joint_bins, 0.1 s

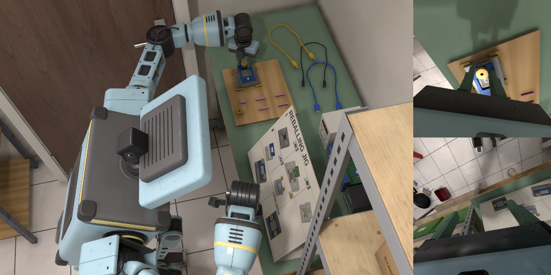R joints 146 37 -90 113 -63 97 -103, 409 -140 1098, 0 0 -100, 0 100 0, 110. L joints 110 82 -81 79 89 -91 -117, 446 625 914, 1 -1 -100, 91 -40 1, 32. Torso joints 393. Base. Camera 397 -621 2363, -6 53 -85, 100 -2 -9

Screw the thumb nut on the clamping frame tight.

128 128 128 128 128 128 128 255 125 128 131 128 128 129 172 74 128 128 128 128
